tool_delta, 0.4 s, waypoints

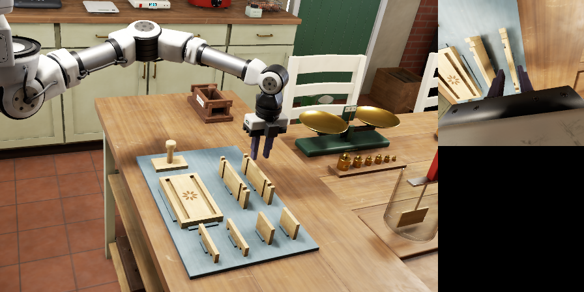R 190 629 1062, 1 100 0, 92 -1 38, 28. Base. Camera 748, 6 50 86, 99 -12 0

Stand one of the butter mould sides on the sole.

R492499552 B500500500
